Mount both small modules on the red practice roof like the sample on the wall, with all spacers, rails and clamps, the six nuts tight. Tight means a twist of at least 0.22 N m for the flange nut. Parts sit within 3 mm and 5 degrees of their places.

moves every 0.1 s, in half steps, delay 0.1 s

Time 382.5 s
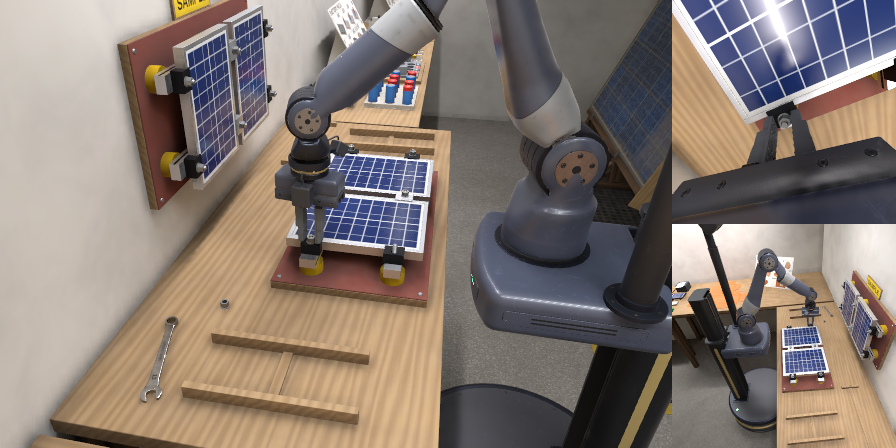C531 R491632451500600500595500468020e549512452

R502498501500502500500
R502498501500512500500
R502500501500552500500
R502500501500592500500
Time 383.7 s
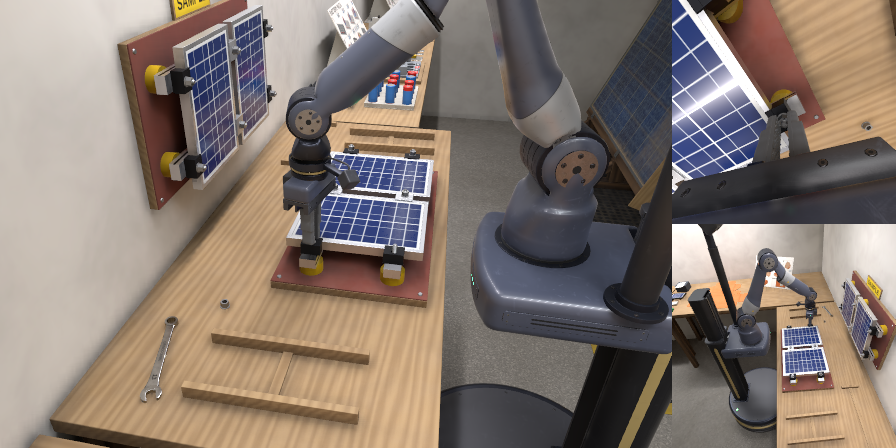C531 R491632451500600500441500419012e549512452

R501500502500616500500
R501500502500614500500
R501500502498614501500
R502500501498614501500
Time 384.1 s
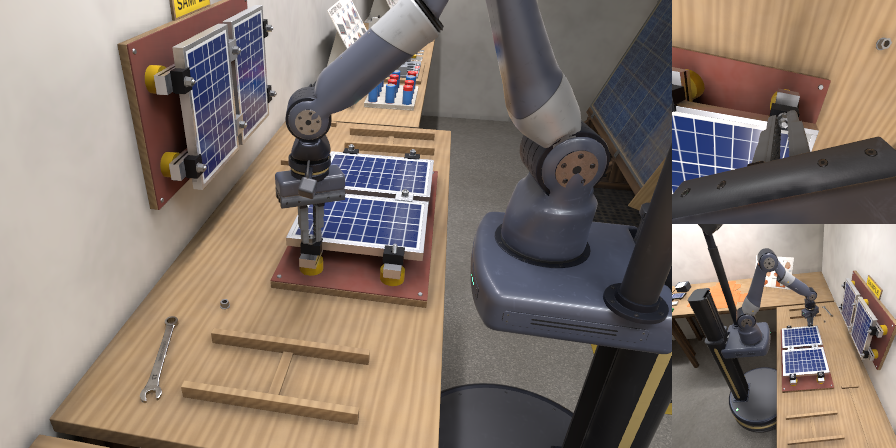C531 R491632451500600500400500503012e549512452

R502500501500614500500
R502500501500610500500
R502500501500598500500
R502500501500584500500
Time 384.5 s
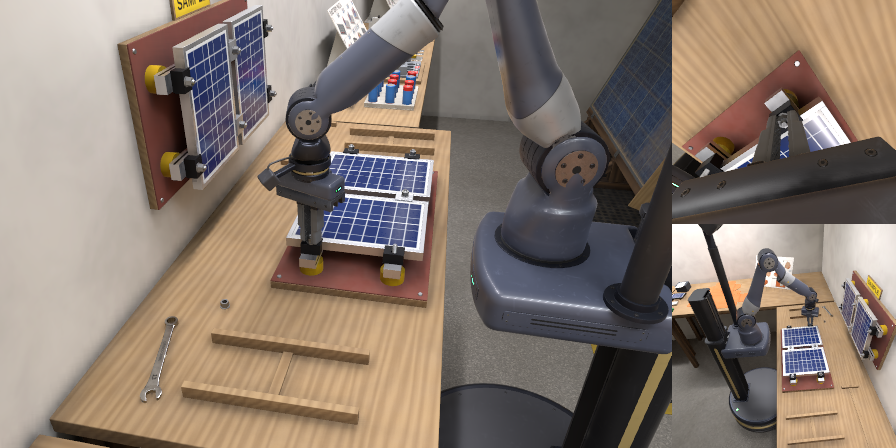C531 R491632451500600500426500567012e549512452

R502500501498564501500
R502500501498546501500
R502500501500526500500
R502498501500490500500
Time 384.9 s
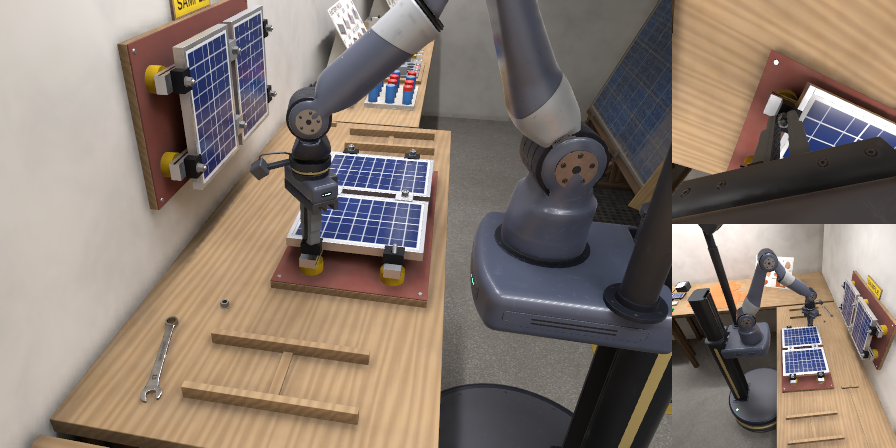C531 R491632451500600500453500588012e549512452

hold
hold
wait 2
R500498500500498500513
hold
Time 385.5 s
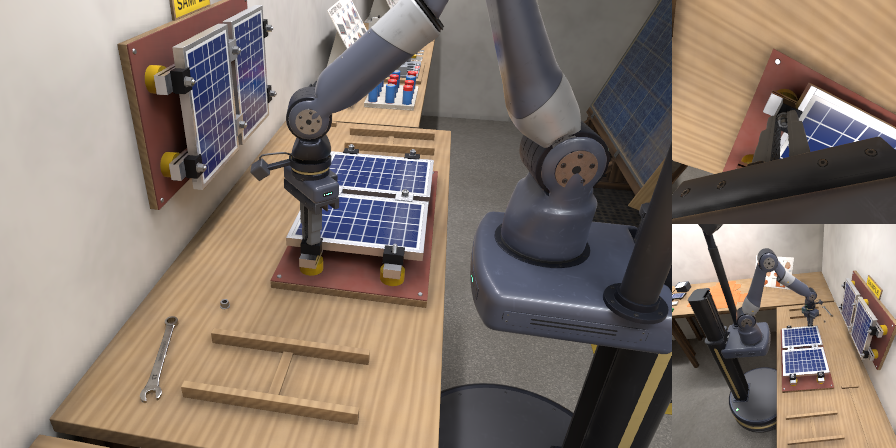C531 R491632451500600500447500585012e549512452

hold
R502500501
R502496501500498500500
R500484500
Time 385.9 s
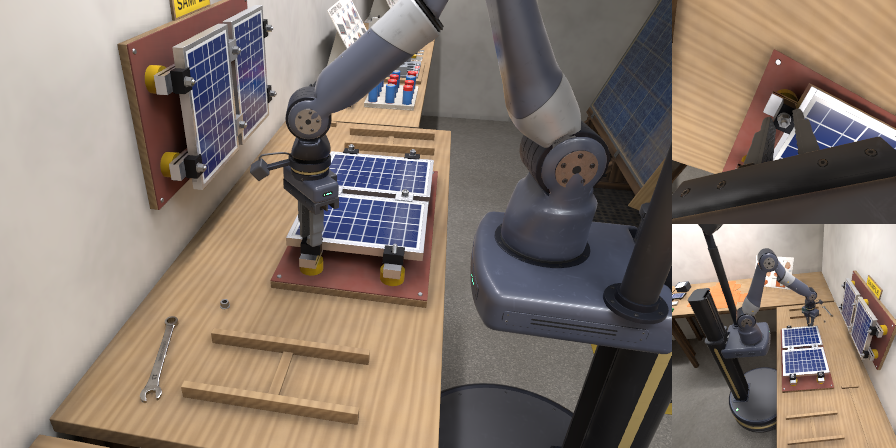C531 R491632451500600500447500585025e549511452

R498476499500490500500
R490478494500476500500
R480488489500458500500
R471500483500436500500
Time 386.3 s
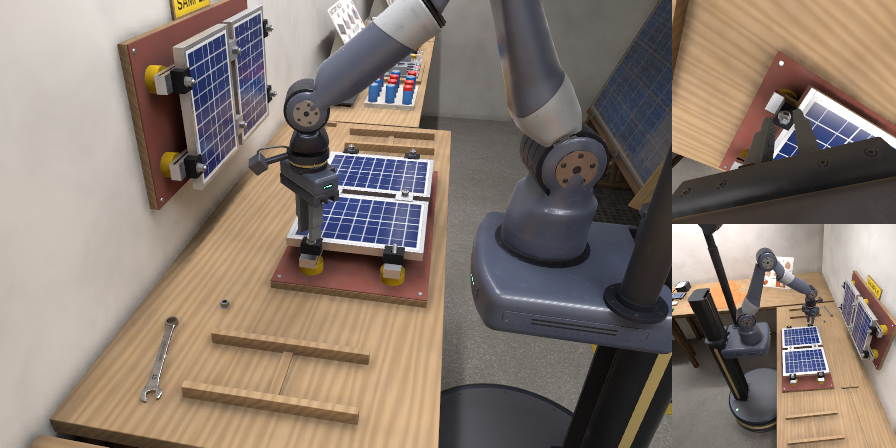C531 R489628450500600500436500577025e550511451

R463510477501418502500
R458516474500408500500
R456516474500404500500
R454518475501402502500
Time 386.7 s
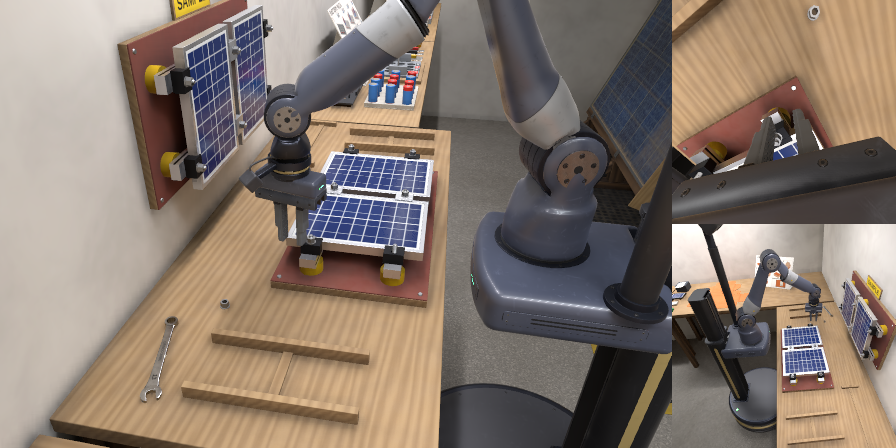C531 R481631445500600500403501524025e542516448

R456518472501402502500
R456516472500400500500
R456516474500402500500
R456516474500402500500
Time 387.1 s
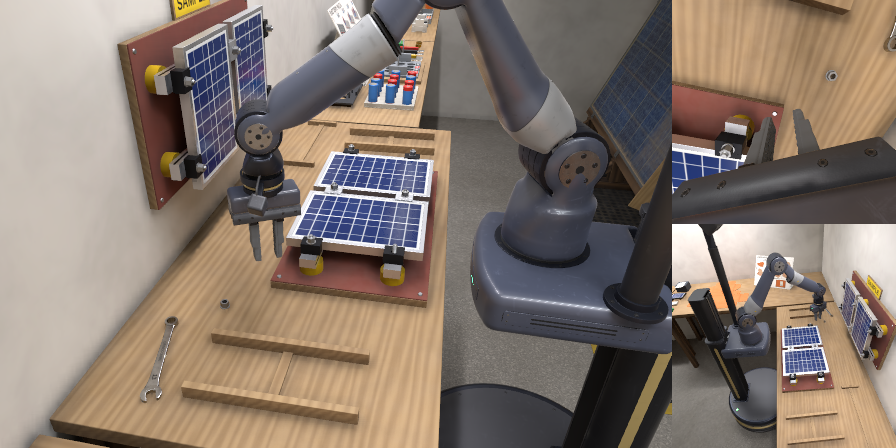C531 R470635439500600500413500451025e534523445

R456516474501402502500
R454518473501400502500
R458516474500408500500
R463514479500416500500
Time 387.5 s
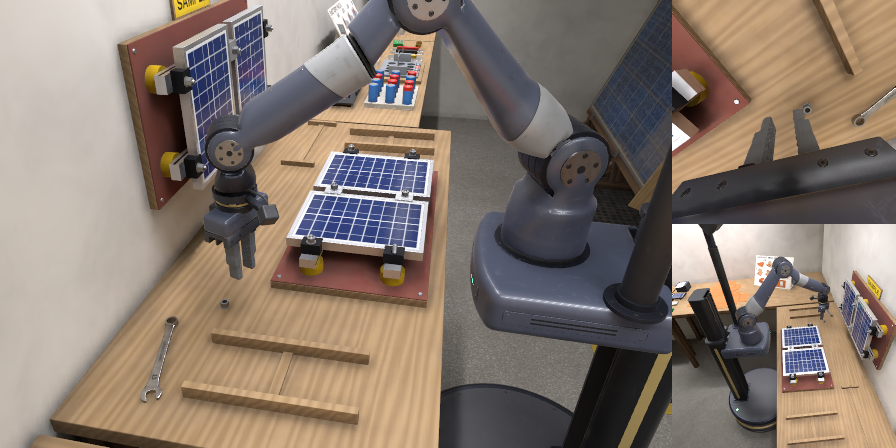C531 R460639433500600500468501405025e527531442

R473510484500436500500
R482506488499454502500
R490502494499474502500
R498500499500490500500
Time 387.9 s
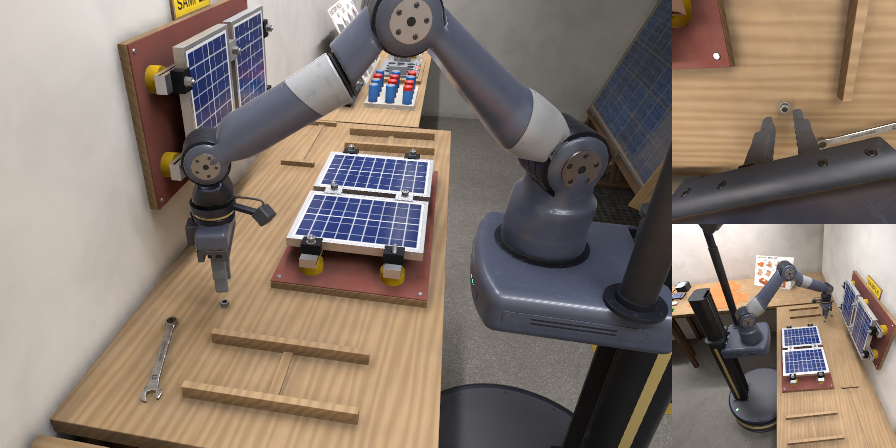C531 R454641429500600500511500401025e523535440

hold
hold
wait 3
R503496503
hold
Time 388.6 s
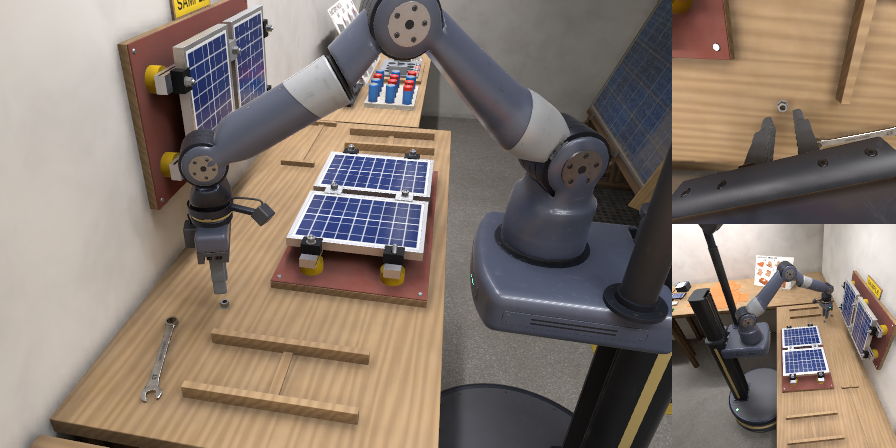C531 R454641429500600500513500401025e523535440

hold
hold
R504508501
R504520501
R504534501
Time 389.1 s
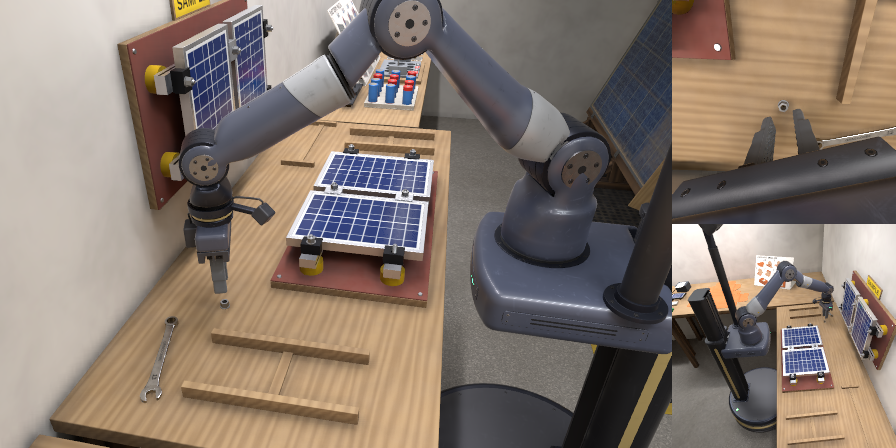C531 R454642430500600500513500401025e523536440

R503544503
R503538503
R502526501
R502512501
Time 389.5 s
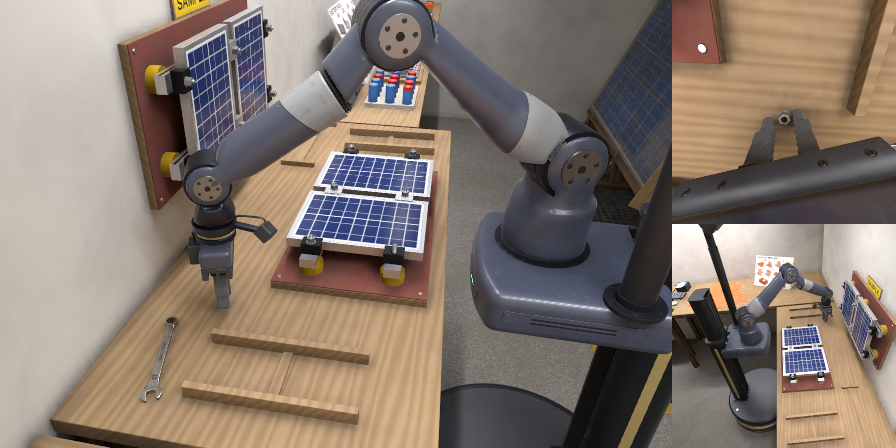C531 R454651430500600500513500401025e520540440

hold
hold
hold
R502498499500498500475
hold
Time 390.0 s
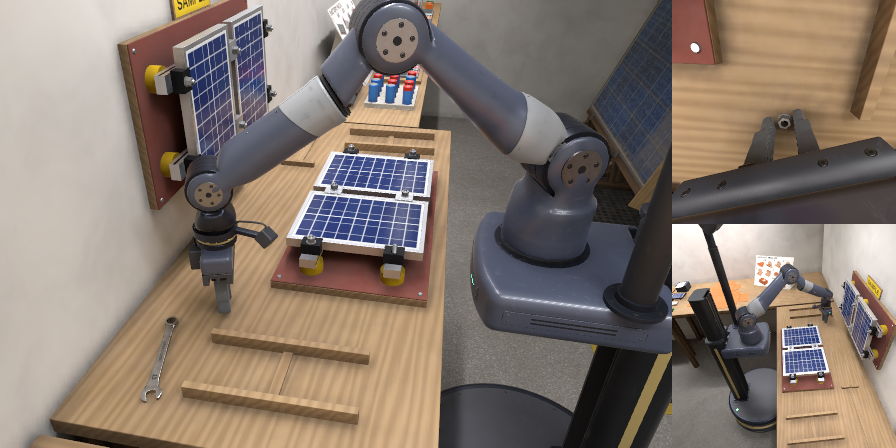C531 R454652430500600500513500401025e520540440

R502498501
hold
hold
hold
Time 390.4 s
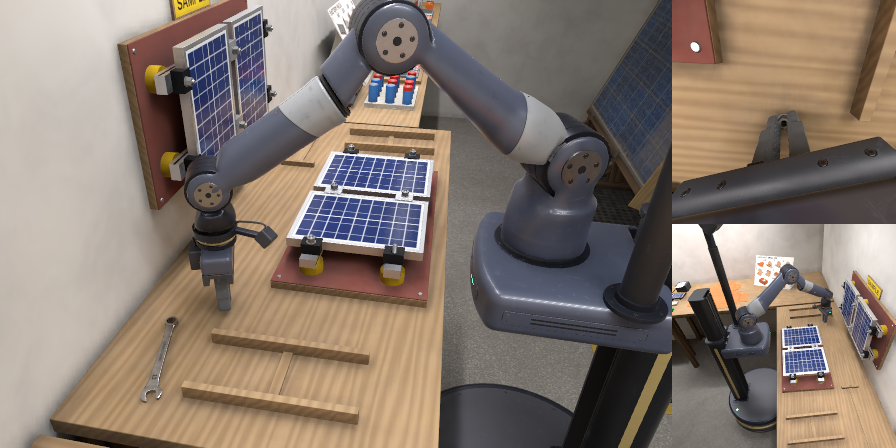C531 R454652430500600500514500401012e520540440

R504494501
R507486502501496502500
R520478505501484502500
R537476509500466500500
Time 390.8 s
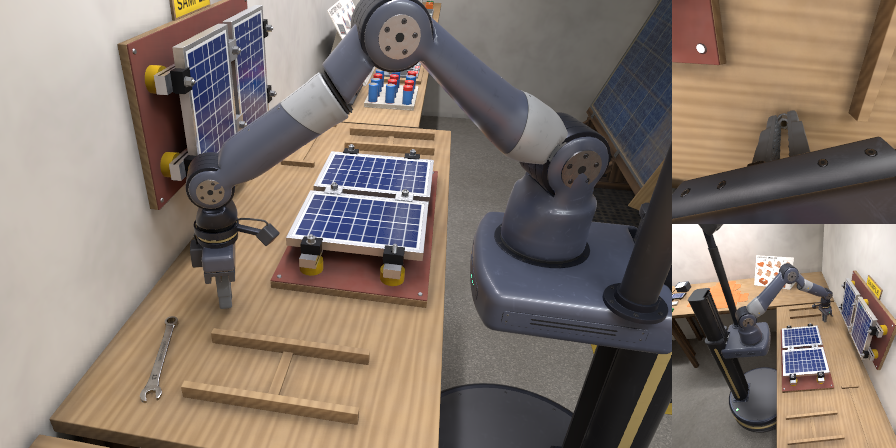C531 R456650430500600501519501402012e522537440

R561472513500444500500
R583468518500424500500
R596462520499412498500
R603460523501406498500
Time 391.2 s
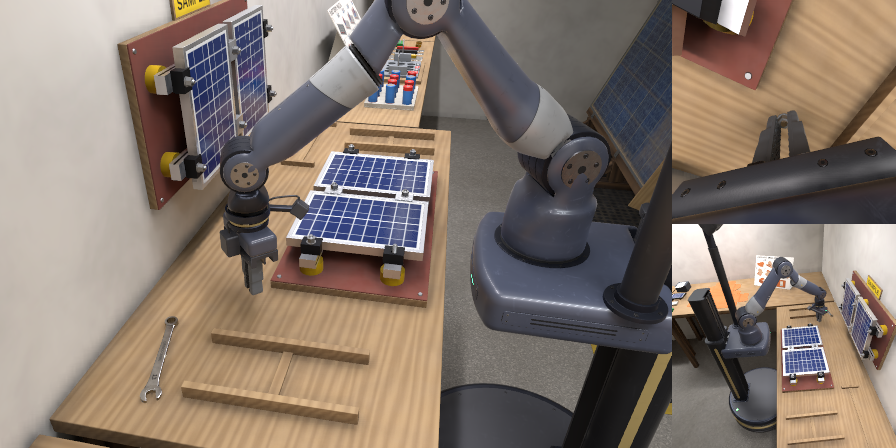C531 R472643433500600500566500425012e532525442

R607458524502402499500
R607458524500402500500
R605460522499402498500
R605460522501400498500
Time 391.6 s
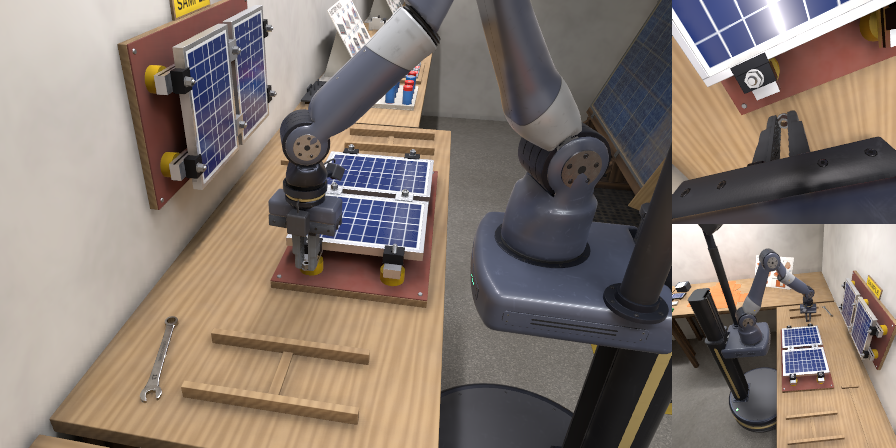C531 R496634438500600500599500490012e550511446

R603460523502404499500
R606458524500402500500
R599462522500408500500
R585468517502420499500
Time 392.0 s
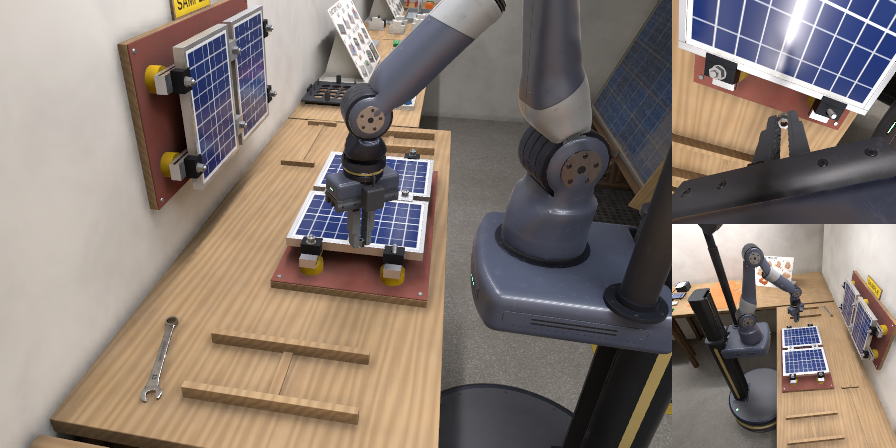C531 R518626442499600500581501558012e572502449

R563476512501440498500
R540484510499460498500
R520492507500478500500
R509496502
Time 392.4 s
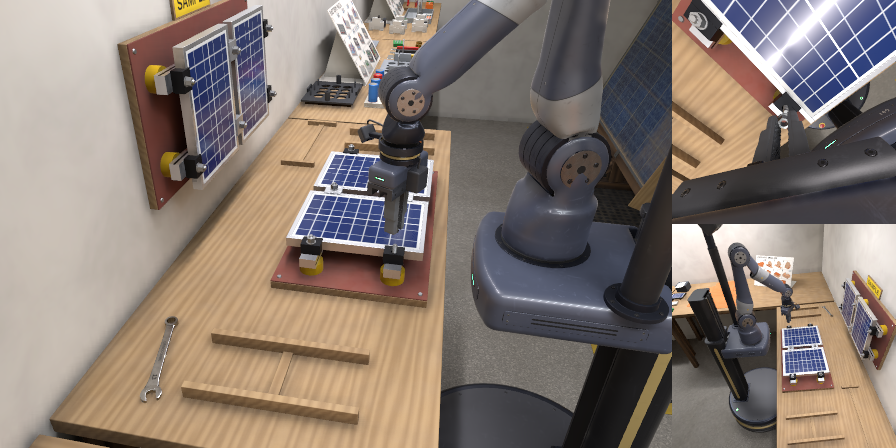C531 R528622444500600500558500582012e584500451

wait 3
R501500502
hold
hold
R498502501
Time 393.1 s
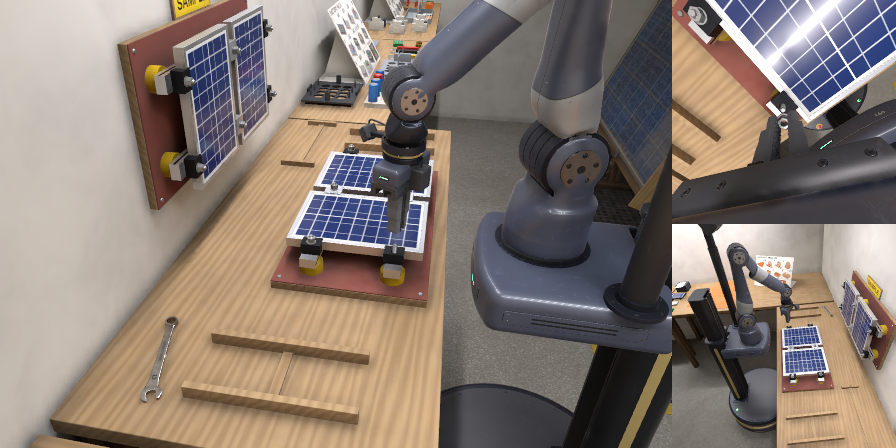C531 R528622444500600500558500582012e584500451

hold
hold
hold
R501510502
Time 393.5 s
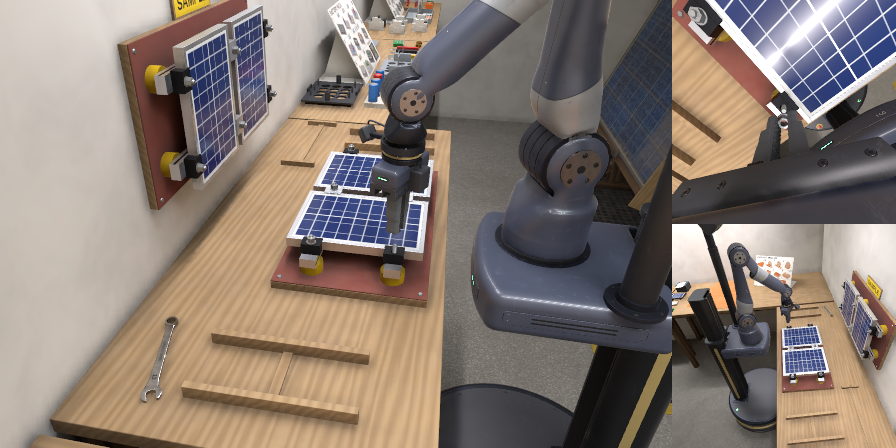C531 R528622444500600500558500582012e583500451

R502520499
R502526499
R500528500
R500526500
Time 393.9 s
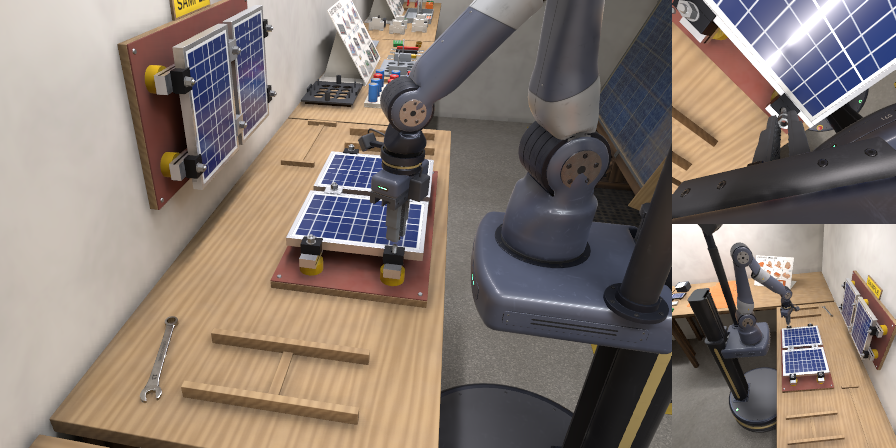C531 R528627444500600500558500582012e578501450

R502520499
R501516502
R501514502
hold
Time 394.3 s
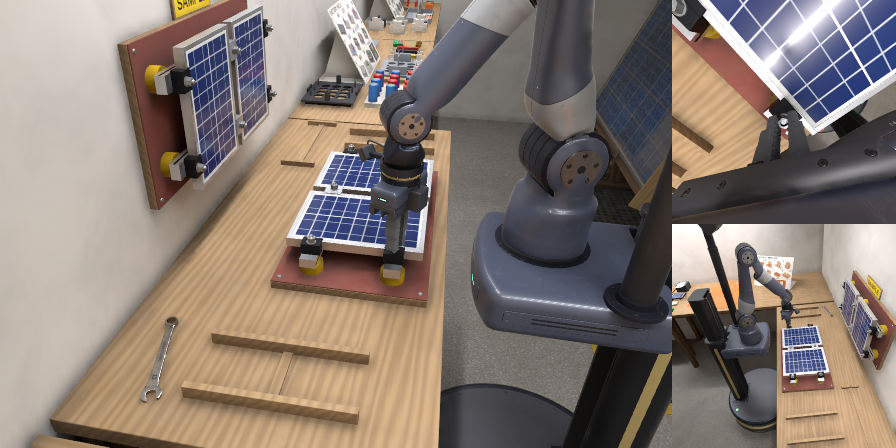C531 R528631444500600500558500582012e574502449

hold
R501504502500548500500
R501504502500598500500
R501504502500616500500
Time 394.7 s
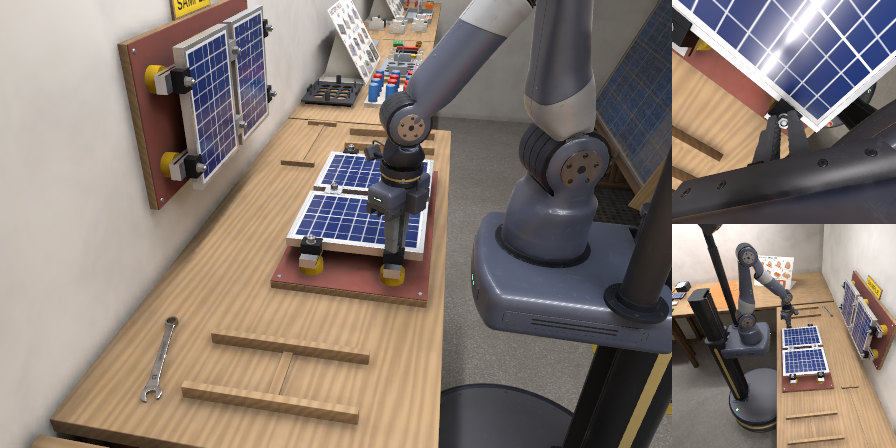C531 R528631444500600500583500556012e573502449

R501504502498618501500
R501504502498618501500
R501504502500622500500
R501504502500620500500
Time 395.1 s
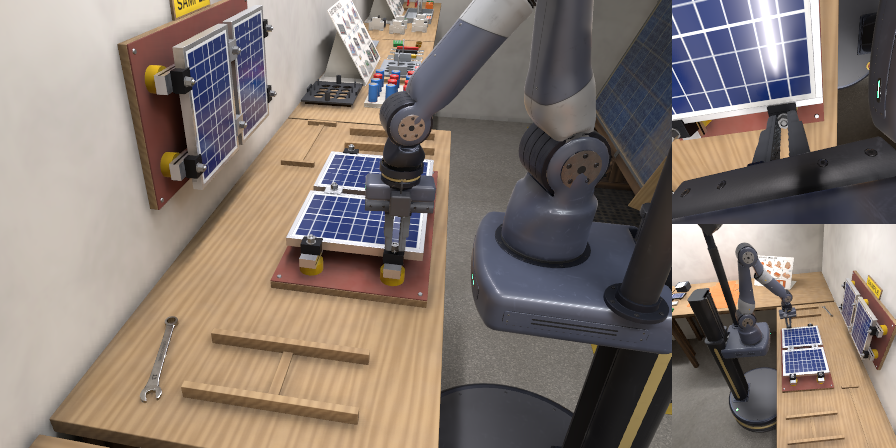C531 R528631444500600500596500470012e573502449

R501504502498618501500
R501504502498620501500
R501504502498620501500
R501504502498620501500
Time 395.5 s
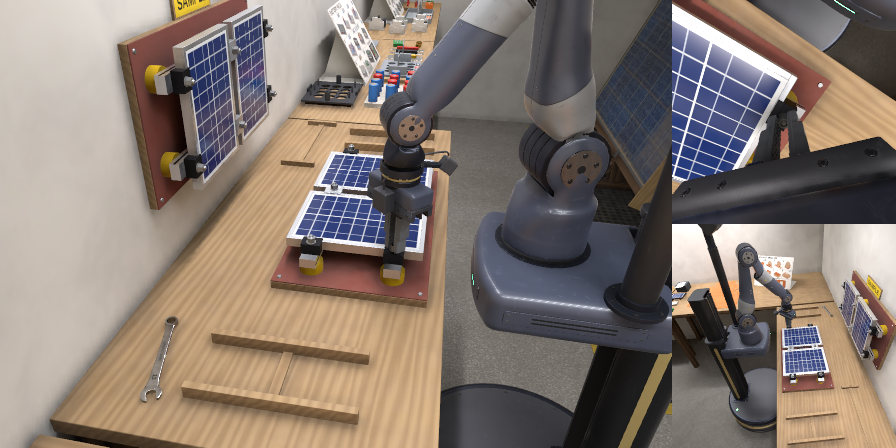C531 R528632444500600500538500408012e573502449

R501504502498620501500
R501504502500618500500
R501504502500618500500
R501504502498620501500
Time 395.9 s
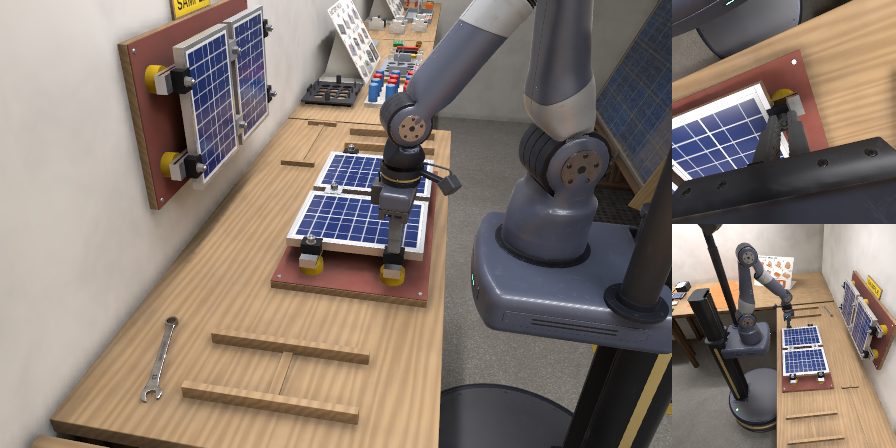C531 R528632444500600501452500412012e573502449

R501504502498620501500
R501504502498618501500
R501504502498618501500
R501504502498620501500
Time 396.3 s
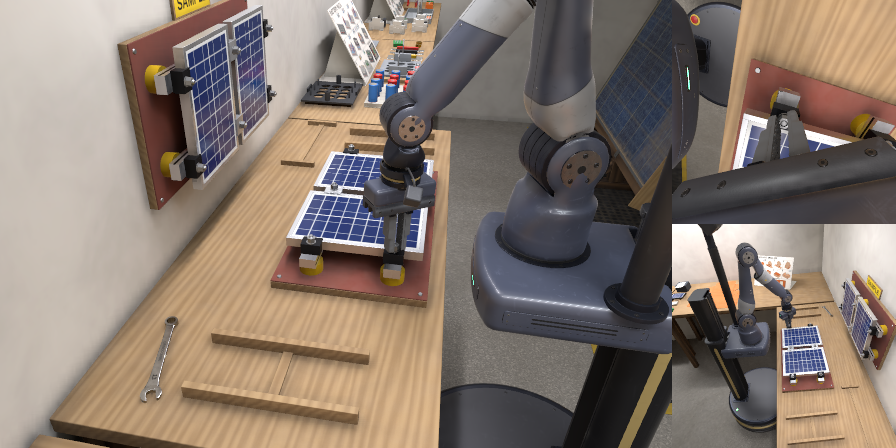C531 R528632444500600500401500483012e573502449

R501504502498618501500
R501504502498618501500
R501504502498618501500
R501504502500618500500
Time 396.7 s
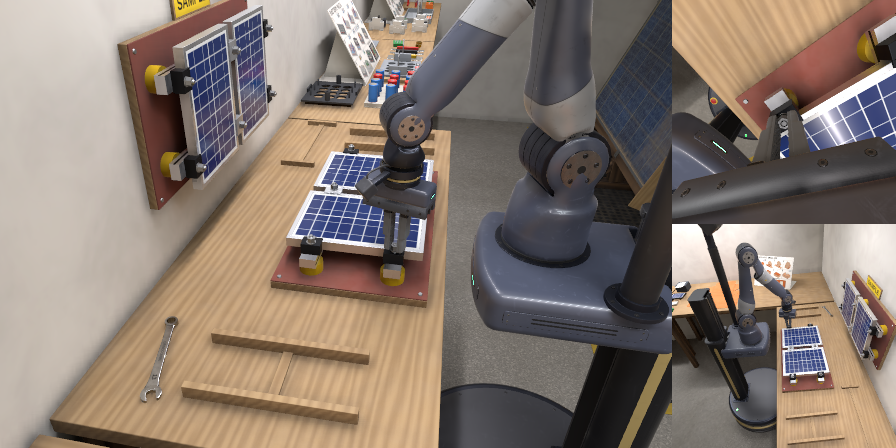C531 R528632444500600500425500566012e573502449

R501504502500610500500
R501504502498570501500
hold
R501502502500506500500
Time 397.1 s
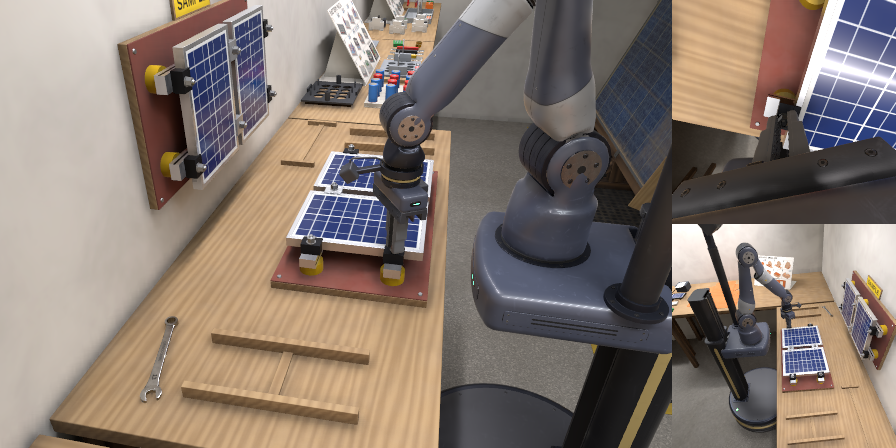C531 R528632444500600500468500595012e573502449

hold
hold
R501500502
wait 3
R501502502500498500510
R501502502500488500508
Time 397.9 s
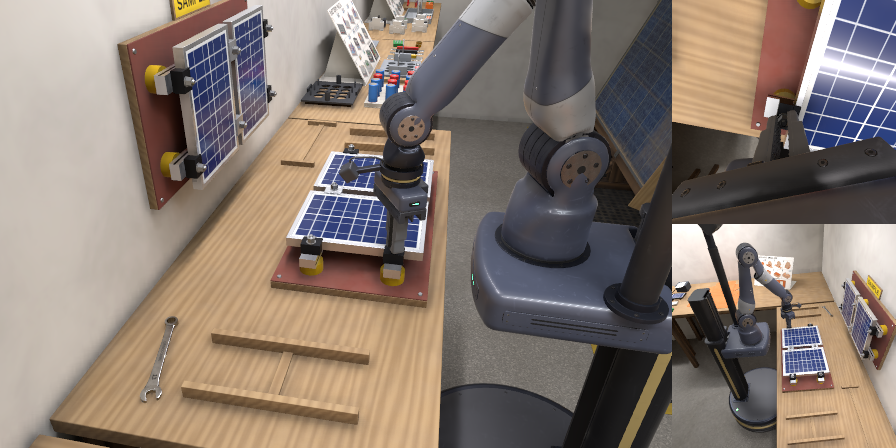C531 R528632444500600500468500595014e573502449

R501502502500448500500
R500498500500408500500
R500496500500390500500
R500496500502384499500
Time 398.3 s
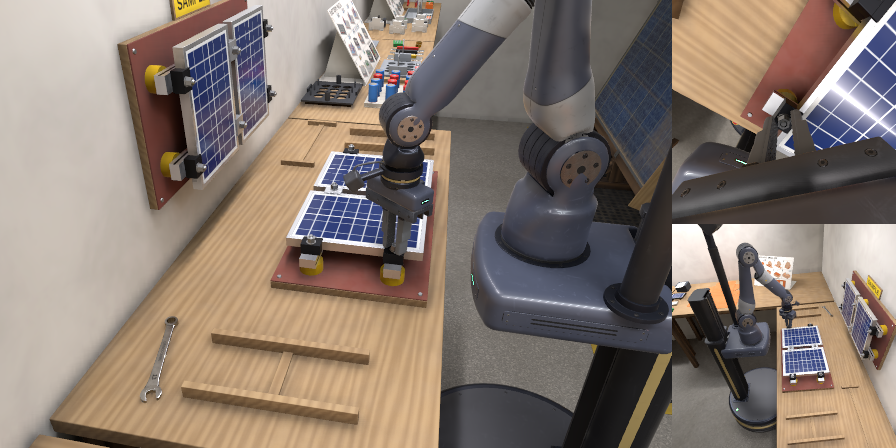C531 R528632444500600500421500561020e573502449

R502498501502386499500
R502500501500384500500
R501500502500384500500
R501500502500386500500
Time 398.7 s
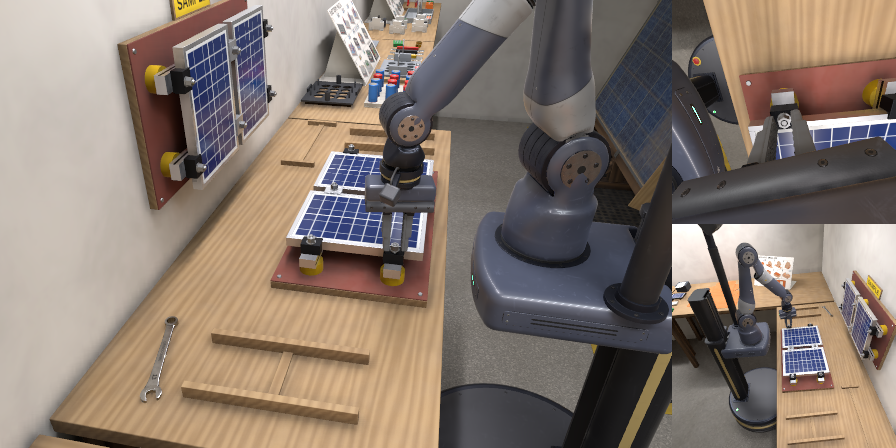C531 R528632444500600500402500480020e573502449

R501500502500384500500
R501500502500384500500
R500498500500382500500
R500498500500384500500
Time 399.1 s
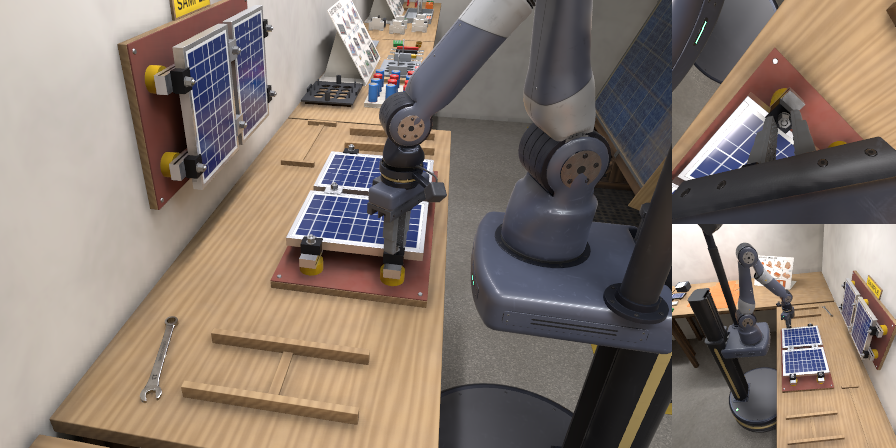C531 R528632444500600500453500412020e573502450

R501500502500386500500
R501500502500384500500
R502500501502384499500
R502500499502384501500
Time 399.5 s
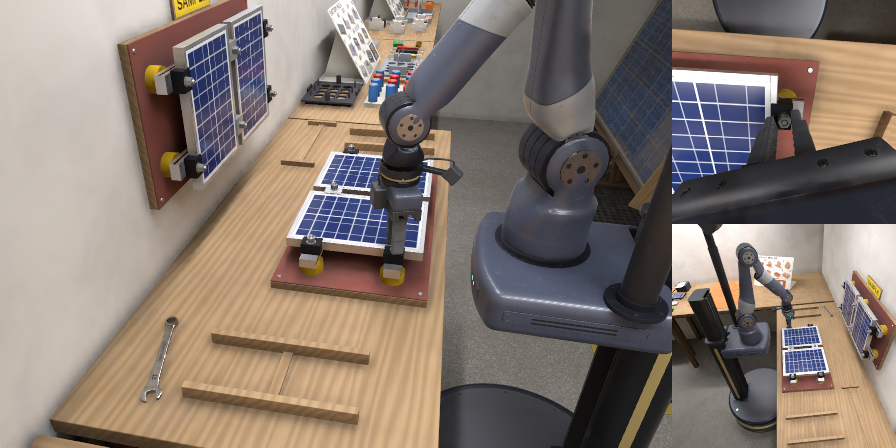C531 R528632444500600500536500407020e573502449

R500500500500384500500
R501498502500386500500
R501498502500386500500
R501500502500386500500
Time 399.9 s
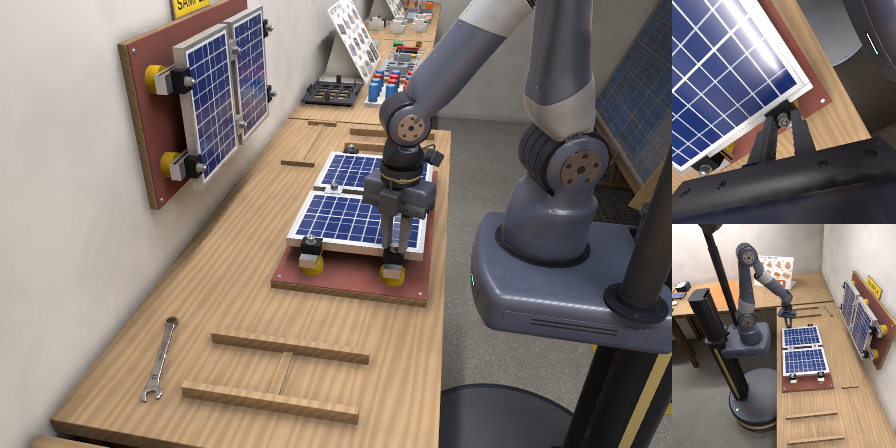C531 R528631444500600500595500467020e574502450

R500500500500384500500
R500500500502382501500
R501500502502384501500
R502500501500394500500
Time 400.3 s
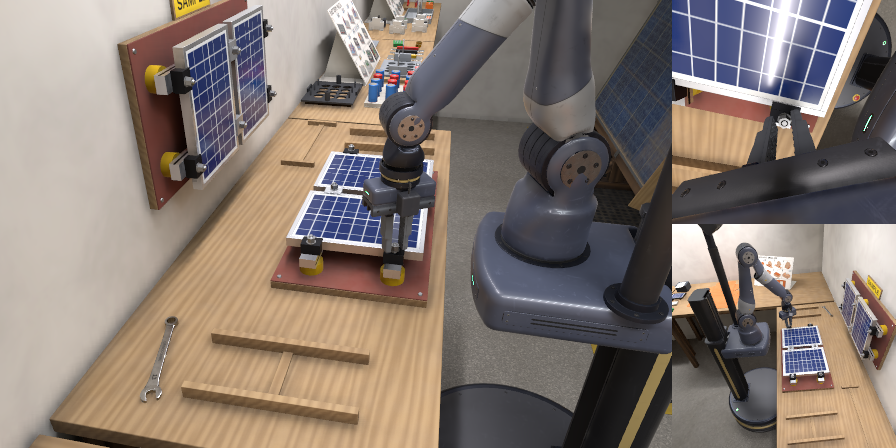C531 R528632444500600501586500552020e573502449

R501498502500432500500
R501498502500476500500
hold
hold
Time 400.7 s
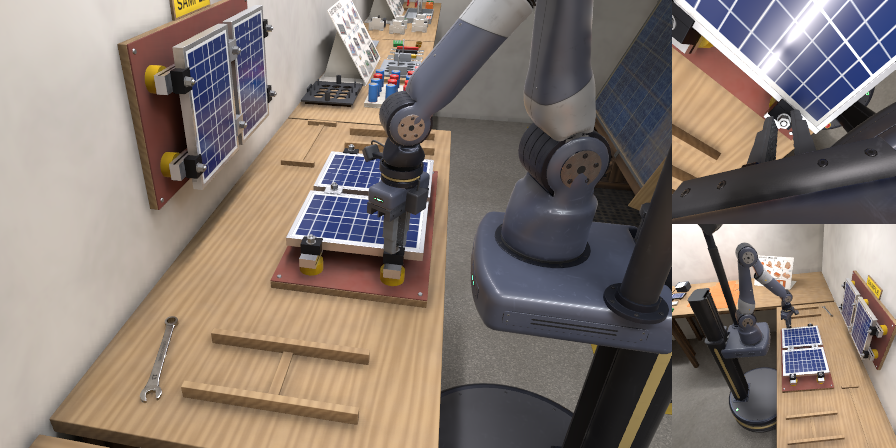C531 R528631444500600500566500575020e574502450

R500500500500504500480
R500500500500512500500
R500500500500552500500
R501500502500594500500
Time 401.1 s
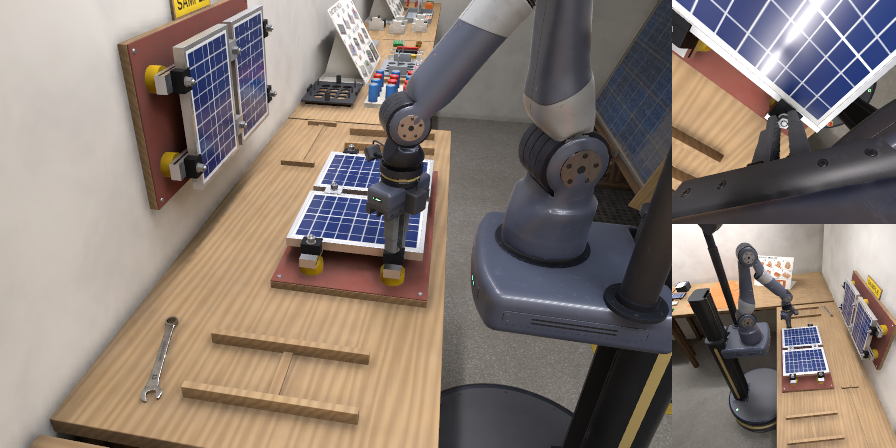C531 R528632444500600500578500562012e573502449

R501500502498612501500
R500500500498614501500
R500500500500614500500
R500500500500614500500
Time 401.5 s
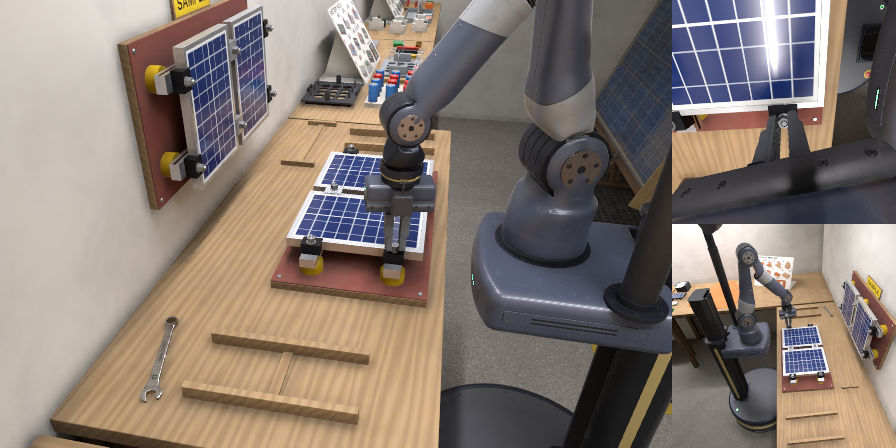C531 R528632444500600501598500481012e573502449

R500500500498614501500
R500500500498614501500
R500500500498616501500
R500500500498614501500
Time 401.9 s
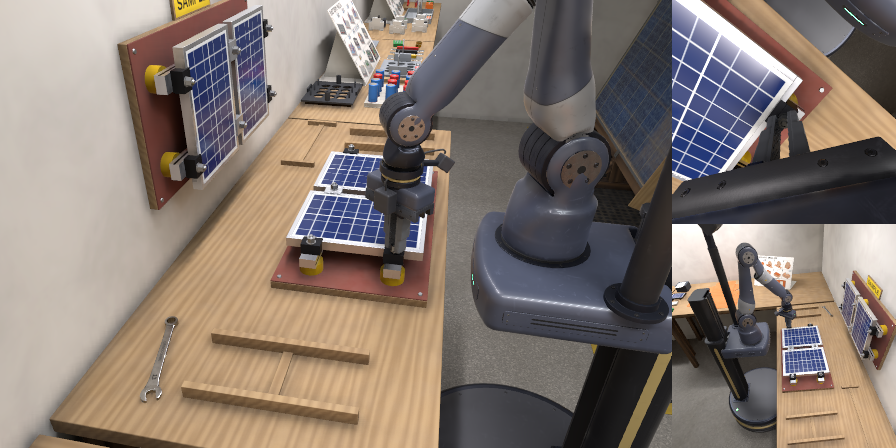C531 R528632444500600500549500413012e573502449

R500500500498614501500
R499500502498618501500
R499500502498614501500
R499500502498616501500
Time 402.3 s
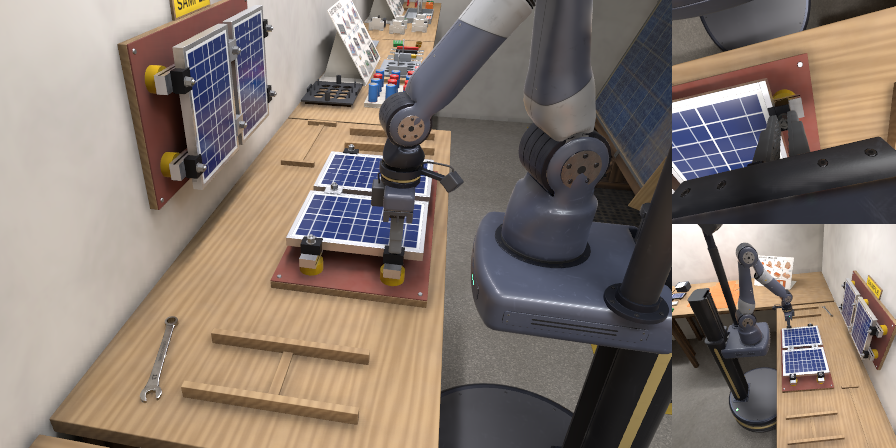C531 R528632444500600500466500406012e573502449

R499500502500616500500
R499500502501616502500
R499500502501614502500
R501500502500616500500
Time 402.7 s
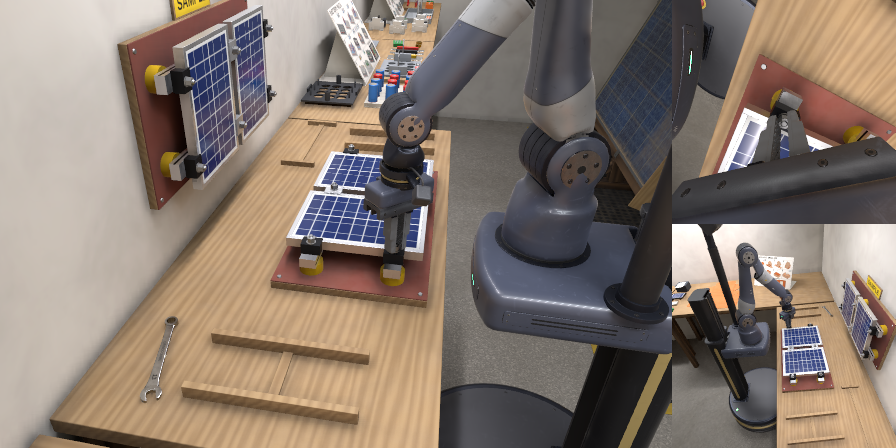C531 R528632444500600500406500465012e573502449

R501500502498616501500
R501500502501616502500
R501500502500614500500
R501500502498614501500
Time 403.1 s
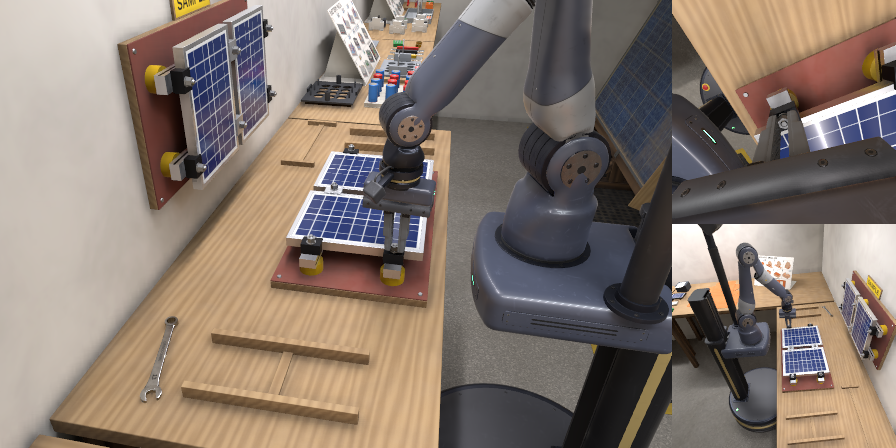C531 R528632444500600500420500559012e573502449

R501500502500614500500
R501500502500606500500
R501500502500570500500
R501500502500524500500
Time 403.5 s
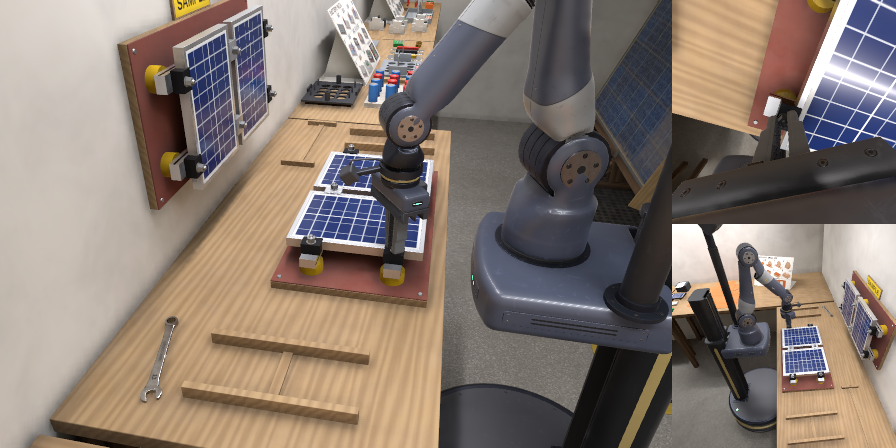C531 R528632444500600500468500595012e573502449

hold
hold
R501500502500498500510
R501500502500488500508
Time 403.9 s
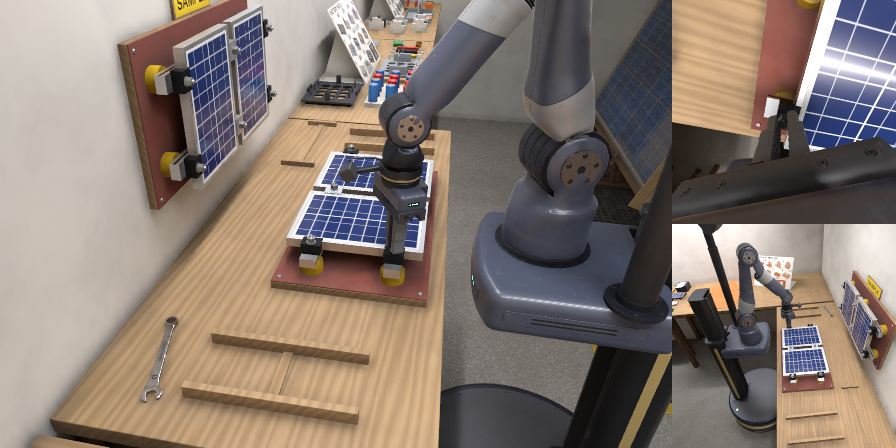C531 R528632444500600500469500595017e573502449

R501500502500448500500
R502500501500408500500
R502498501500390500500
R500498500500386500500
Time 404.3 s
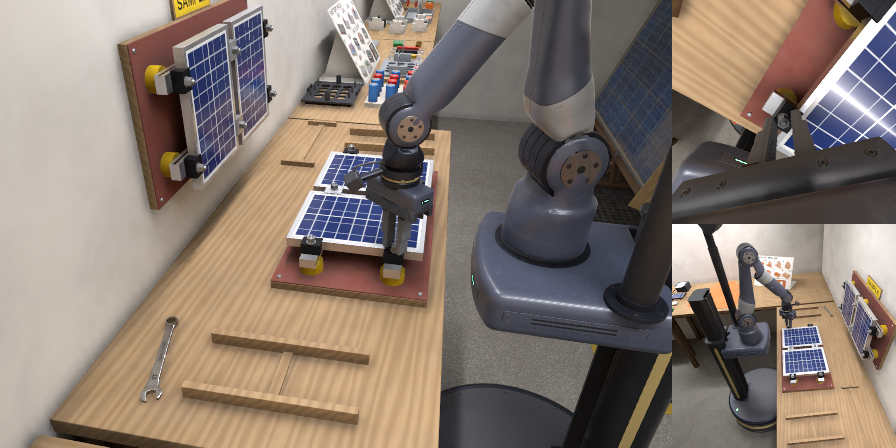C531 R528632444500600500422500562020e573502449

R500500500500384500500
R501500502500386500500
R501500502500386500500
R501500502500386500500
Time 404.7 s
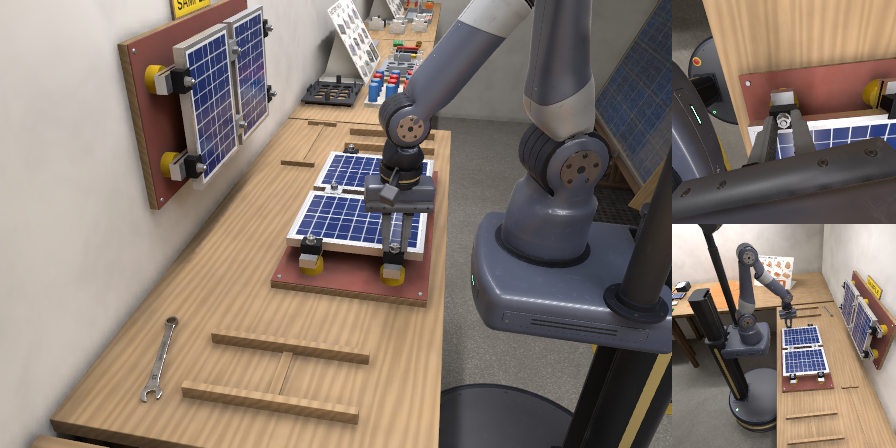C531 R528632444500600500402500480020e573502449

R500500500500384500500
R502498499500384500500
R502498501500386500500
R501500502501386502500
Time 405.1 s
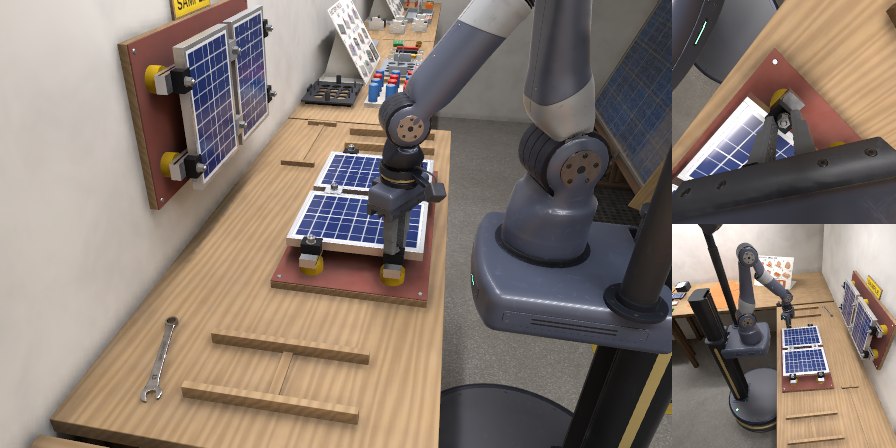C531 R528632444500600500452500412020e573502449

R501500502501386502500
R500500500502384499500
R500500500502384499500
R501500502500386500500
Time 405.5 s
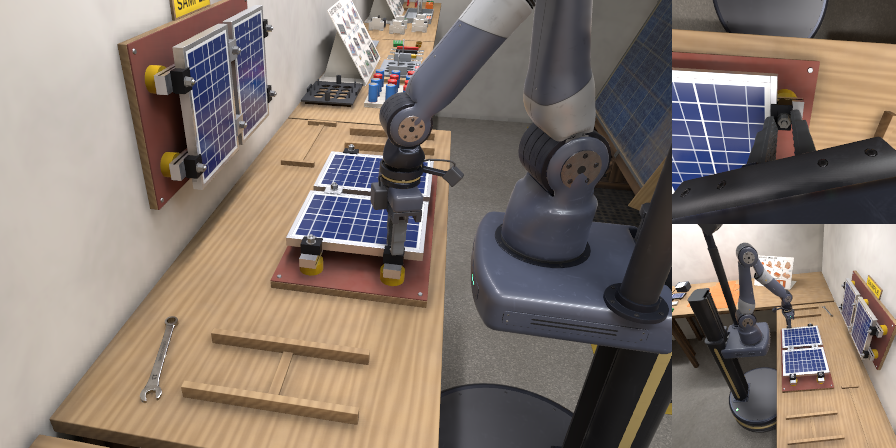C531 R528632444500600500536500407020e573502449

R502498501500384500500
R501498502500386500500
R500500500502384499500
R500500500502384499500
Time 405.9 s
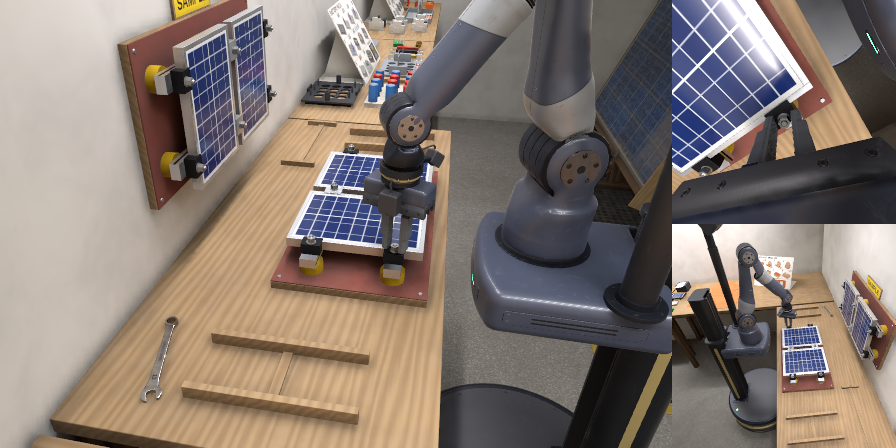C531 R528632444500600500594500467020e573502449

R501500502500384500500
R501500502500386500500
R502500501500384500500
R502498499500392500500
